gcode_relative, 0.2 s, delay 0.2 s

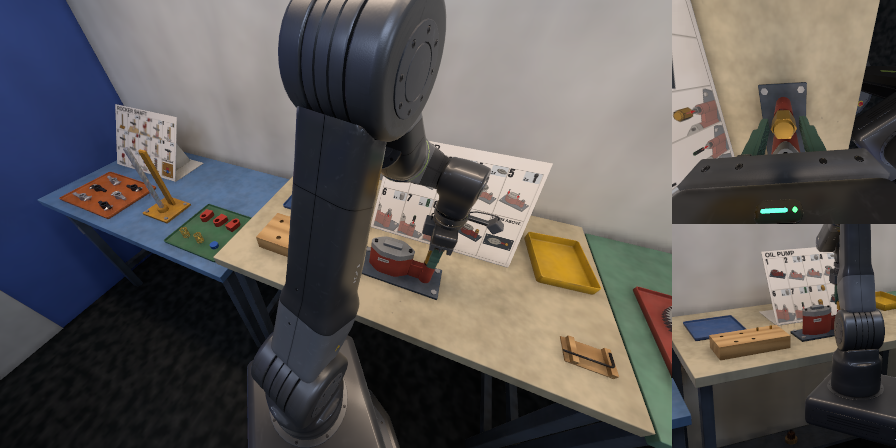R 246 -362 968, 0 1 -100, -81 59 1, 43. Camera -90 -22 1477, 70 -18 -69, -25 -97 0

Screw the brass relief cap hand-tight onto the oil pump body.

G91 G1 X-0.2 Y0.3 Z0.2 A-0.4 B0.4 C4.8 S42.7
